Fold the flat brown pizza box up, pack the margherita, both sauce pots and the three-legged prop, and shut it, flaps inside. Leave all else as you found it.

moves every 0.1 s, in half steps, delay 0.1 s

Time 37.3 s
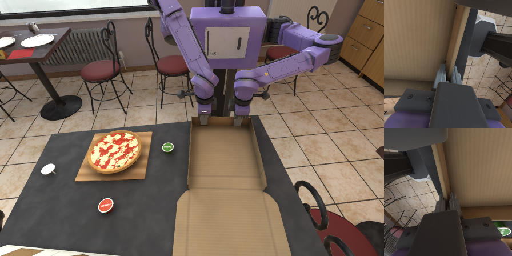C546 R509643400501599514497514401013e474537447 L545645399501599513503487599015e620581424

R497522497503498500494
R497522497503498500494 L499506493506498500500
hold
hold
L497506494506498500510
hold
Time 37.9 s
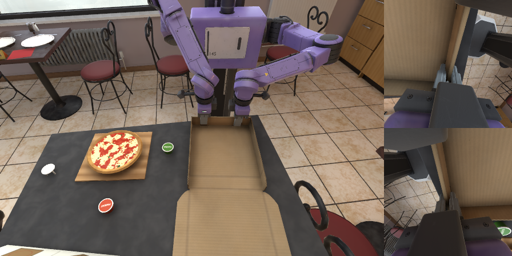C546 R509643400501599514496514401012e474537447 L545645399501599513504487599014e620581423

hold
hold
L500496494500500500500
L499454487490500501500
L500414482479500500500e514448512
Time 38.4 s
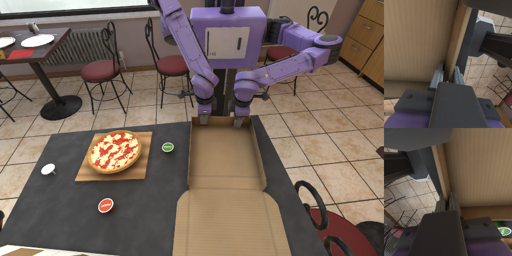C546 R509643400501599514496514401012e474537447 L544645399500599514503486599024e620580424

L499422472476502500500e509454510
L497466467479504500500e504484504
L500510470
L498526480
L499528490
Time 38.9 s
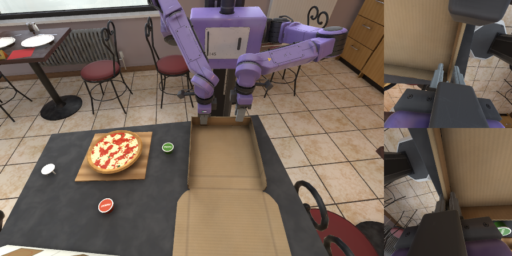C546 R509643400501599514496514401012e474537447 L544635394500600500505500600024e622575425

L497526494
L497526494
hold
L499524496
hold
hold
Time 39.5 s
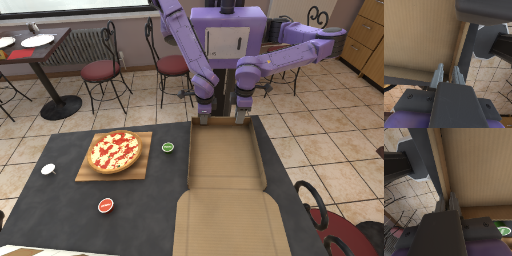C546 R509643400500599513497513401012e475537447 L544636394500600500505500600024e621575425

R499522499504498499528
hold
hold
hold
hold
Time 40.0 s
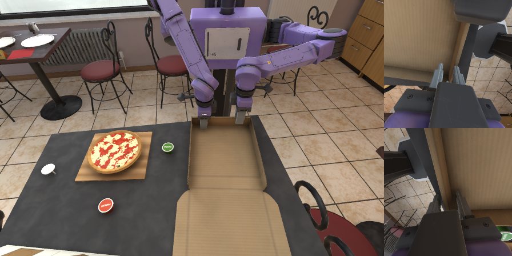C546 R509646400500599515497515401040e474538446 L544636394500600501505499600025e622575425

hold
R499494493
R498456491500502500500
R495414486500508500500
R488404463496524498500
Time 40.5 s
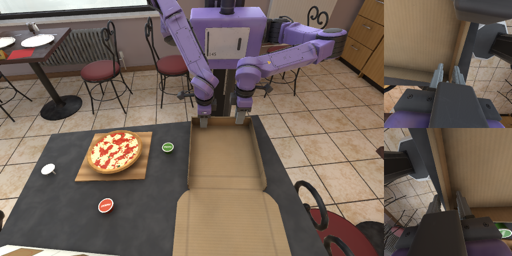C546 R509639399501599515496515401040e473535448 L544636394500600501505499600025e622575425

R477426435492544497500
R464464403486564496500
R457488383482578495500
R452502371481586493500
R448506367479590495500
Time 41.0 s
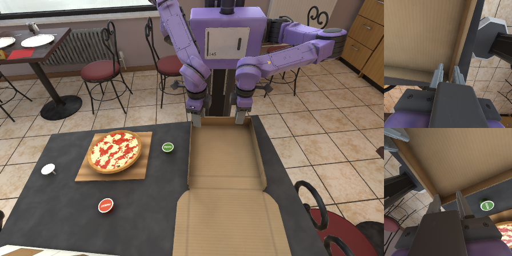C546 R503629383507600504459507409040e473534450 L544636394500600501505499600025e622575425

R446506365479590495500
R448506367478590493500
R446504365478590493500
R445506367476590495500
R445510370478588496500
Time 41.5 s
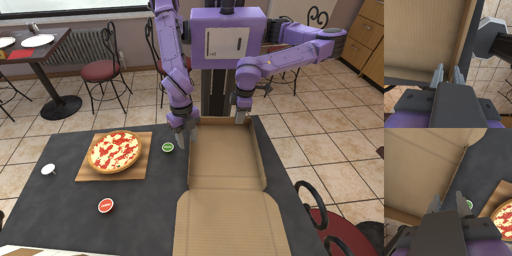C546 R491630353507598482408499460040e478545440 L544636394500600501505499600025e622575425

R448520377479582495500
R460548393483564496500
R476574417487546498500
R515576448
R549558480
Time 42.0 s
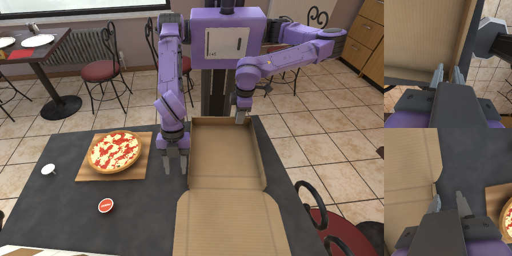C546 R484637334499596471400500502040e481560431 L544636394500600501505499600025e622575425

R567536512497502500500
R560528537
R540524556
R514518566
R488508559
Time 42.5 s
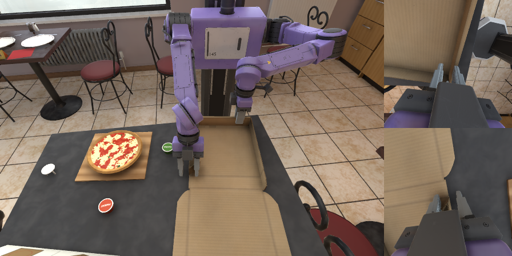C546 R495644340498595469400500505040e489557433 L544636394500600501505499600025e621575425

R476504545
R480504526
hold
hold
hold
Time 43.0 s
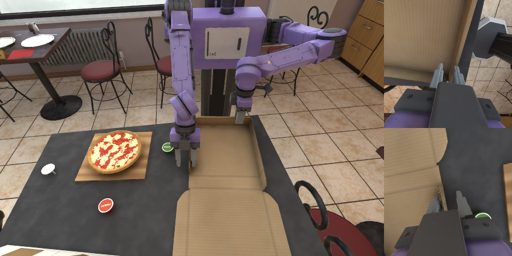C546 R492644347499595469400500505040e488551436 L544636394500600501505499600025e622575425

hold
hold
R497506494
hold
R496506493
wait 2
R499504496
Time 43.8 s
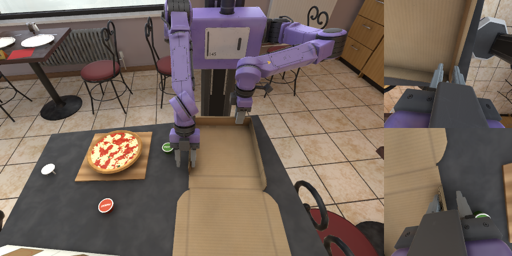C546 R491644346499595469400500505040e488551436 L544636394500600501505499600025e621575425

hold
R504486502 L499522496499500499515
R515452511
R531424523503500500500
R546416539510500499500 L500522503499500501500
R562438551518500500500 L502504493497494503500
R579476561526500499500e519482518 L507474478496484504500e507488505
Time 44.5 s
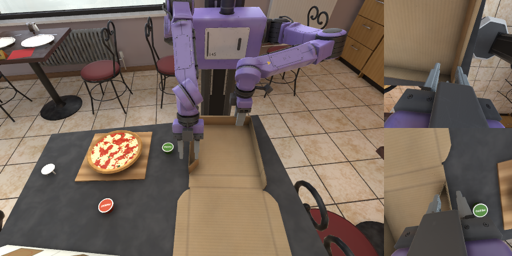C546 R495634350498595470400500505040e490545441 L544636393500600501505499600039e621575425

R578518556527500500500e517502501 L514456447494464505500e508480506
R560550543521500500500e502518485 L524456413490440509500e508482506
R534570526513500499500e497530473 L533476390488422514500e506490503
R514580512 L538494372485412513500
R504576504504500499500 L540500365485408516500e492502497
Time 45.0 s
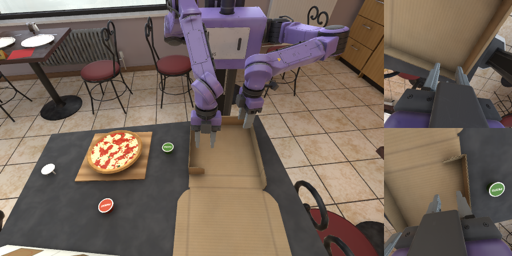C546 R509638361499599485400499505040e492546441 L549630378495600494469504595040e622573426

R500562503 L541502363485406516500e479504492
R500540503 L543502365485404516500e472510490
R500520503 L545502365484404515500e458510486
L544506366484406515500e446516484
L542512368484410515500e431520484
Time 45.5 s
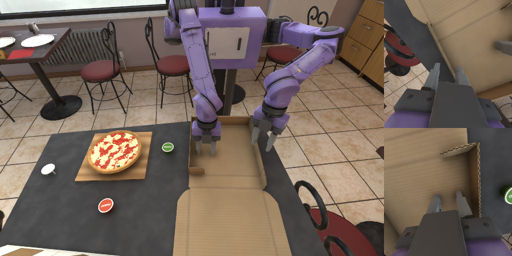C546 R509647361499599486400500505040e493550438 L558630349493598480414505551040e615574423

L535530380487422512500e417534486
L524558401490442509500e410556487
L496574436491464505500
L462566472494482503500
L437542505
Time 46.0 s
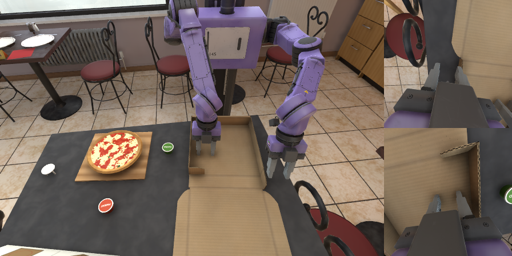C546 R509647361499599486400500505040e492549438 L563640328498596471400500506040e597584421

L436526533
L452520554
L481514566
L504514567
L521506554
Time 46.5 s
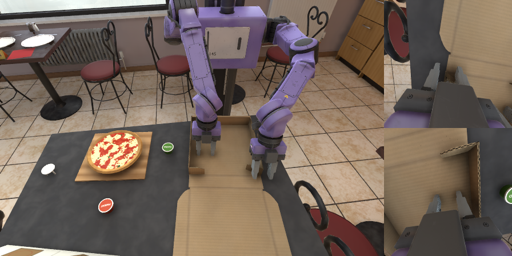C546 R509647361499599486400500505040e492549438 L554644336498595469400500504040e605580421

L524502535
L516502518
hold
hold
hold
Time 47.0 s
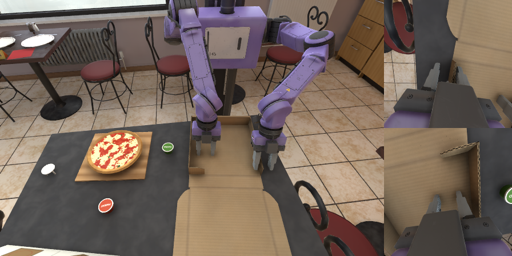C546 R509647361499599486400500505040e492549438 L557645343498595469400500505040e612577422

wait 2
L499500501
L500500503e506506500
hold
L501500501
hold
